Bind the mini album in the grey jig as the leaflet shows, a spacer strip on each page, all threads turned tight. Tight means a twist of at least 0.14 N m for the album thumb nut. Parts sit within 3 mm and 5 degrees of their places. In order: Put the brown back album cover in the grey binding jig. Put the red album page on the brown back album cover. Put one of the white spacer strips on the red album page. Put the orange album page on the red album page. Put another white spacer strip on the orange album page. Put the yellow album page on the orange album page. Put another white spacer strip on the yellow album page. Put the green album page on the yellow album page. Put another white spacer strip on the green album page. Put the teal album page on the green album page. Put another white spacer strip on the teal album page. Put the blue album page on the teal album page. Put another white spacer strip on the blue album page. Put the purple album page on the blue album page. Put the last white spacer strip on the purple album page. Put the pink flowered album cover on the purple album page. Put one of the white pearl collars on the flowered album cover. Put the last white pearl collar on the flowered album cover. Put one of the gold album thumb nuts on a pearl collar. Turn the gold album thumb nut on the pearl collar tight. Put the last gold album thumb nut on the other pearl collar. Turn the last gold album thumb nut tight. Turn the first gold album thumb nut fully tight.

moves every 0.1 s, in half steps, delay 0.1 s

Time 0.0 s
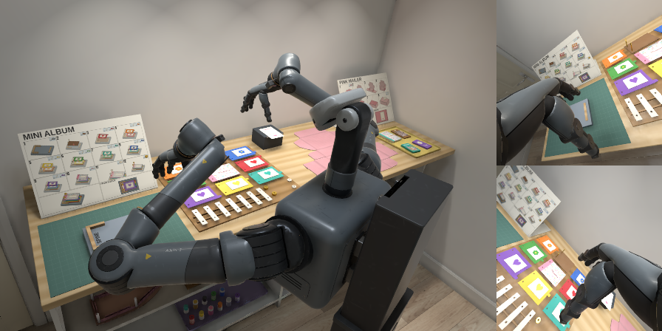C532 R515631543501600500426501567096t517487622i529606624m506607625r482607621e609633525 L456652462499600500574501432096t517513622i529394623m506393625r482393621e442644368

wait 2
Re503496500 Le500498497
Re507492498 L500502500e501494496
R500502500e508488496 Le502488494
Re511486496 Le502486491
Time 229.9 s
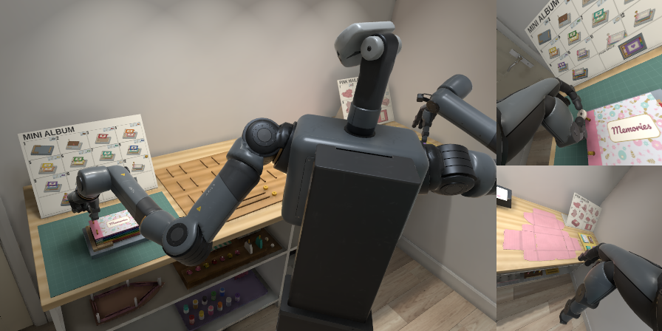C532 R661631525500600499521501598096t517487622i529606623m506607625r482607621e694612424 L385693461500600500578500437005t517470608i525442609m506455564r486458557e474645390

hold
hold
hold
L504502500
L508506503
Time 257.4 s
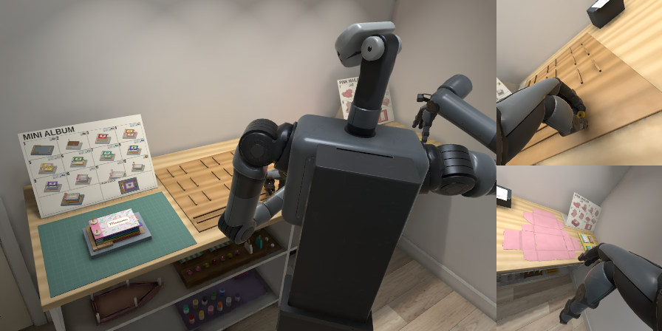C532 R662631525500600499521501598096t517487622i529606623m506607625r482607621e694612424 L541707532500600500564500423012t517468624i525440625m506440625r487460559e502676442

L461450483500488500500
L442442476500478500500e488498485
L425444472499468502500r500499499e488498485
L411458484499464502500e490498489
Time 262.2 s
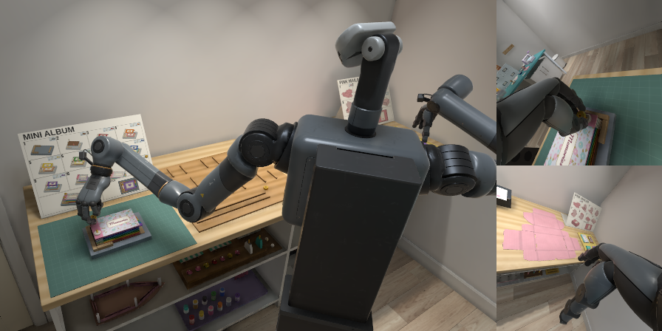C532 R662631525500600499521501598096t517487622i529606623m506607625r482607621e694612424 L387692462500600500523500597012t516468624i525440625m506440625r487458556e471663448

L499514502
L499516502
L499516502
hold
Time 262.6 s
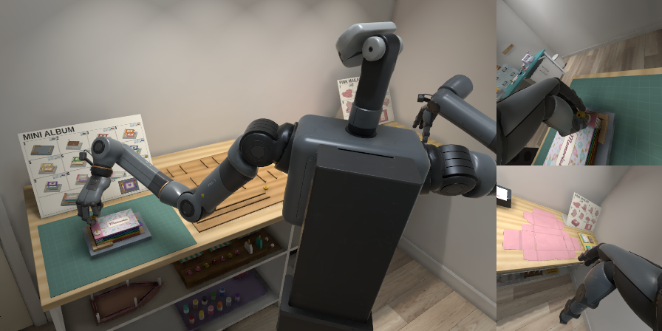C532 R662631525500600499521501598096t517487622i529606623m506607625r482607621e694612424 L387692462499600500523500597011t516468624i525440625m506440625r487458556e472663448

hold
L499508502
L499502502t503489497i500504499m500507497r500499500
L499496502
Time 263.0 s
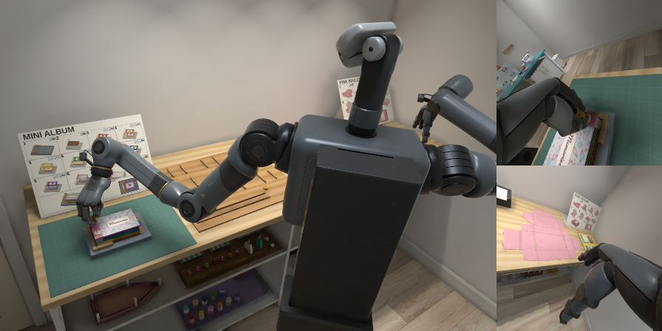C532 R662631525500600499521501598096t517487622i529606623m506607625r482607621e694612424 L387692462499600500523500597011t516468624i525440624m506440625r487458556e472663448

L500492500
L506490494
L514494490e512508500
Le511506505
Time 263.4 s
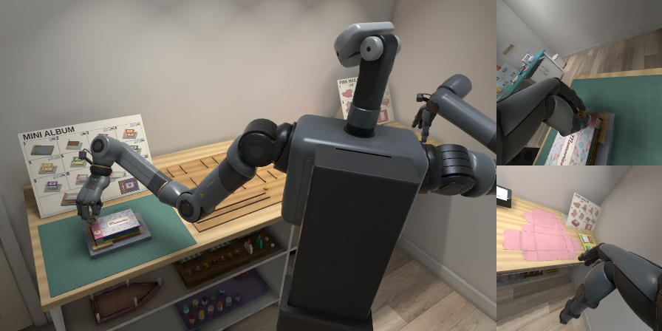C532 R661631526500600499521501598096t517487622i529606623m506607625r482607621e694612424 L387691462500600500523500597012t518468624i525440625m506440625r486457556e472664447

L504500498
hold
hold
L494500506
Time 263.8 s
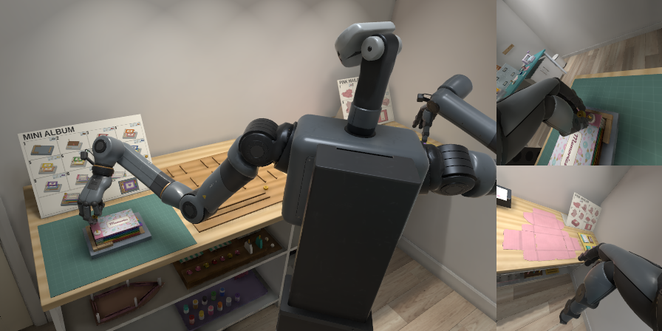C532 R662631525500600499521501598096t517487622i529606623m506607625r482607621e694612424 L389691461500600500523500597012t518468624i525440625m506440625r486457556e473664448

L488498511t500489497m500505498e492492521
L490500513e496492526
L495504508e500496519
L496508502
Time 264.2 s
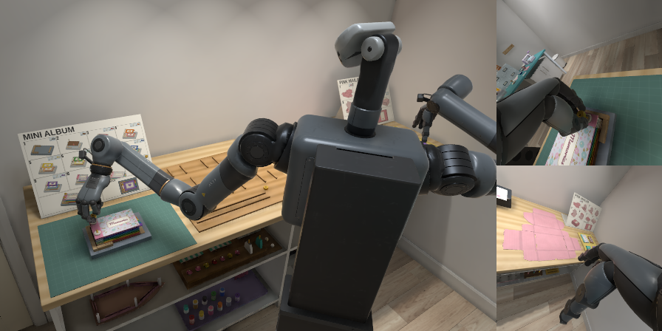C532 R662631525500600499521501598096t517487622i529606623m506607625r482607621e694612424 L387691463500600500523500597012t517468624i525440625m506440625r486457556e472663451

L498506499
L501504498
L501506498
L500508500
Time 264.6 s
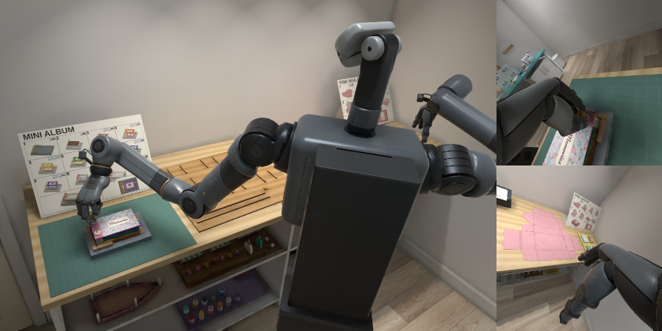C532 R662631525500600499521501598096t517487622i529606623m506607625r482607621e694612424 L387692463500600500523500597012t517468624i525440625m506440625r486457556e473663452

L500510500
hold
hold
L500502500
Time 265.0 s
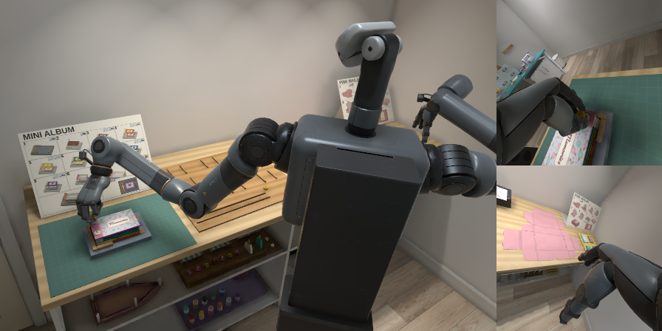C532 R662631525500600499521501598096t517487622i529606623m506607625r482607621e694612424 L387692463499600500523500597011t517468624i525440625m506440624r486457556e473663452

L500498500e504500512
L500492500e506498518
L503486499e503498514
L509488494e509504508
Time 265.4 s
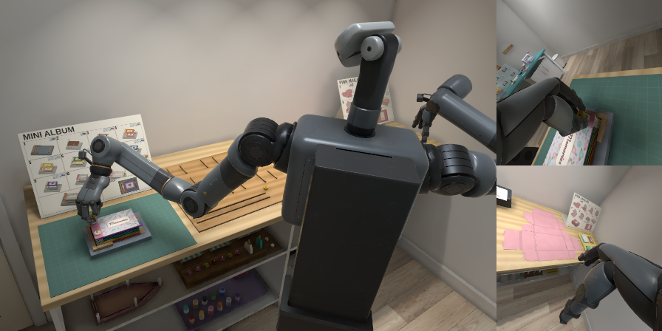C532 R661631525500600499521501598096t517487622i529606623m506607625r482607621e694612424 L386691463500600500523500597012t517468624i525440625m506440625r486457556e473663454

L515494488e514510504
L510498492
L504500498
hold
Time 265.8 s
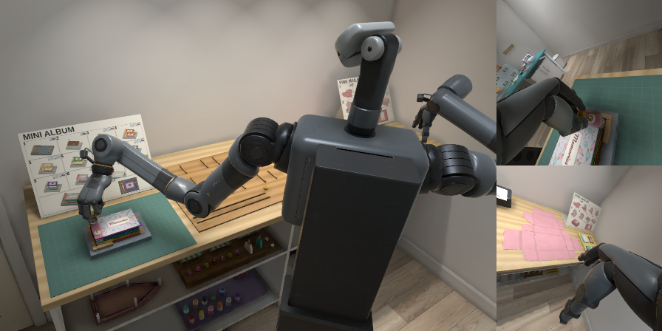C532 R662631525500600499521501598096t517487622i529606623m506607625r482607621e694612424 L389690462500600500523500597012t517468624i525440625m506440625r486457556e476664455

hold
L494502506500498500500
L488502511e492488521
L488504511e497490524
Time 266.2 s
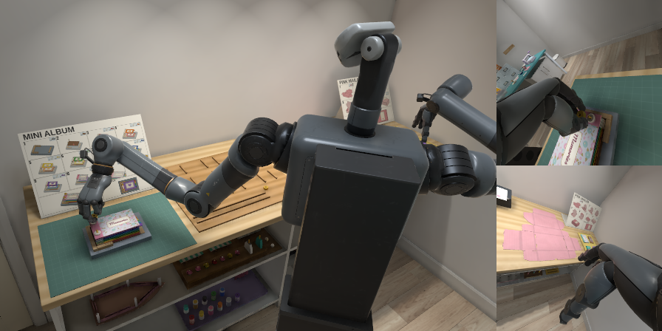C532 R662631525500600499521501598096t517487622i529606623m506607625r482607621e694612424 L388690462500600500523500597012t517468624i525440625m506440625r486457556e475664455

L493506507e501496517
L496506502e502498508
L500506500t499489497
L501506498
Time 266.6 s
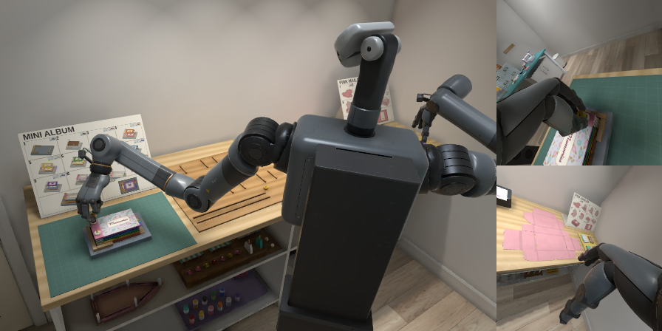C532 R661631526500600499521501598096t517487622i529606623m506607625r482607621e694612424 L386691464500600500522500597012t517468624i525440625m506440625r486457556e475662459

L501506498
L500506500
L500506500
L500506500
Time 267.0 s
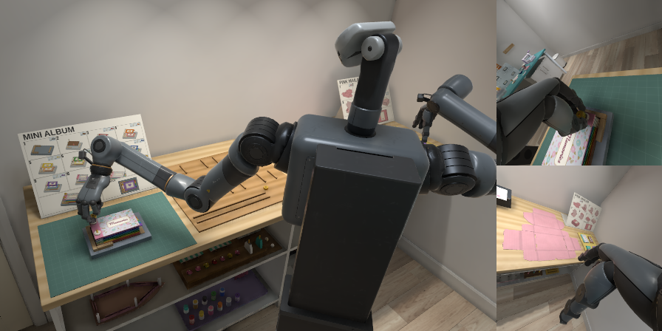C532 R662631525500600499521501598096t517487622i529606623m506607625r482607621e694612424 L386692464500600500522500597012t515468624i525440625m506440625r486457556e475663459

hold
Lt502489497
hold
hold
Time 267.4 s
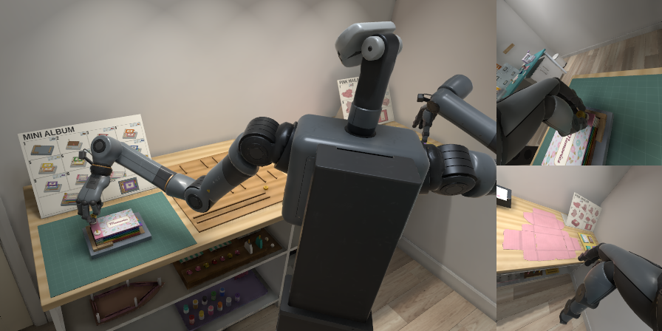C532 R662631525500600499521501598096t517487622i529606623m506607625r482607621e694612424 L386692464499600500522500597012t516468624i525440625m506440625r486457556e475663459

L500500500
L500494500e503498511
L500488500e504496517
L501484498e503496514
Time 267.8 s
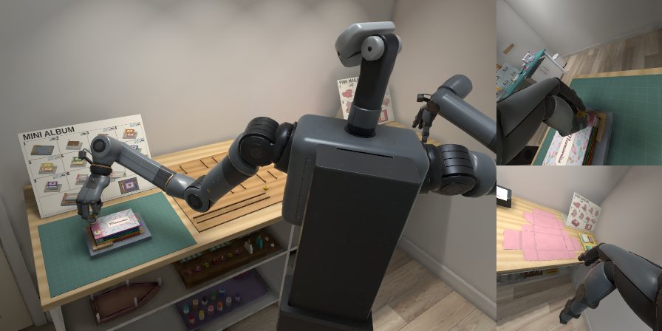C532 R662631525500600499521501598096t517487622i529606623m506607625r482607621e694612424 L386691464500600500522500597012t516468624i525440625m506440625r486457556e475662460

L507488493e508502510
L515496488e513508506
L511500490e511506502
hold
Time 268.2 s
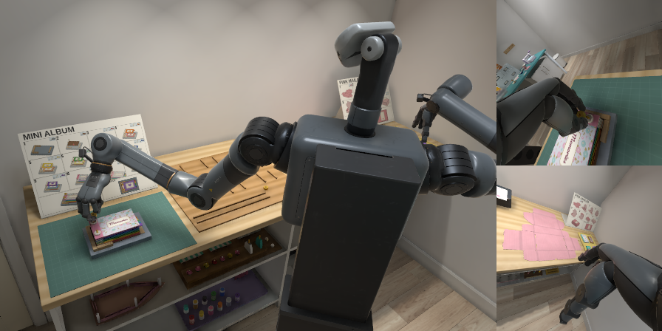C532 R662631525500600499521501598096t517487622i529606623m506607625r482607621e694612424 L388689463500600500522500597012t516468624i525440625m506440625r486457556e477663462

hold
hold
L499500502
L496502502e500496512
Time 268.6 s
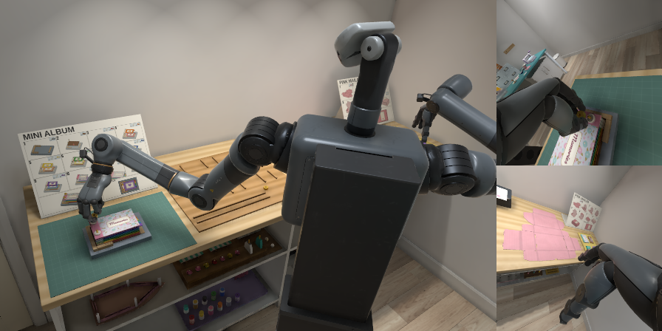C532 R661631525500600499521501598096t517487622i529606623m506607625r482607621e694612424 L388689462500600500522500597012t516468624i525440625m506440625r486457556e477663462

L491506506e497492520
L490510508e497490517
L494508506
L499504502
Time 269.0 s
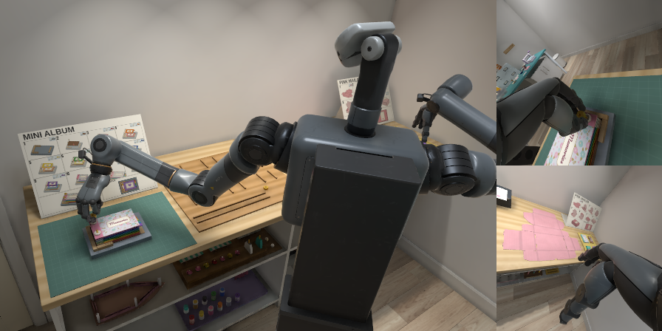C532 R662631526500600499521501598096t517487622i529606623m506607625r482607621e694612424 L386690464500600500522500597012t516468624i525440625m506440625r486457556e477662465

L500502500
L501504498
L501504498
L500504500
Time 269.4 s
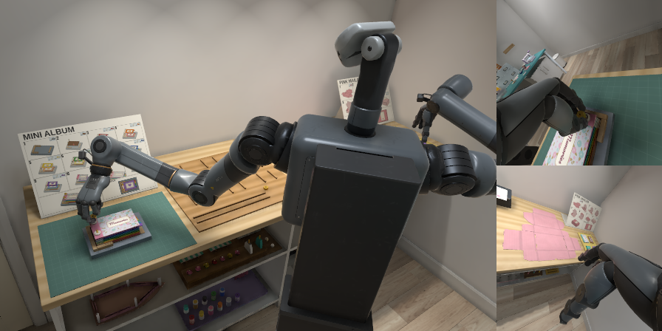C532 R662631525500600499521501598096t517487622i529606623m506607625r482607621e694612424 L387691464500600500522500597012t516468624i525440625m506440625r486457556e477662465

L499504502
L499504502
L500506500
L500506500
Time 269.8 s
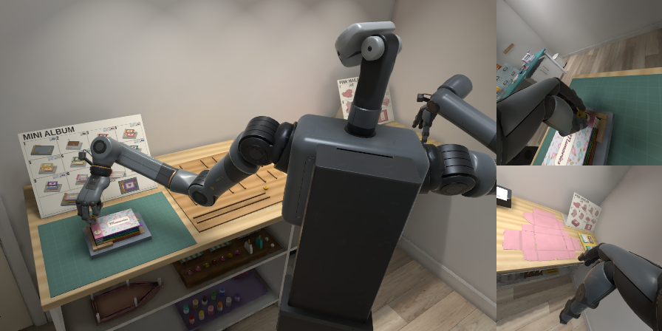C532 R662631525500600499521501598096t517487622i529606623m506607625r482607621e694612424 L386692464500600500523500597012t516468624i525440625m506440625r486457556e477662465

hold
hold
hold
L499502502
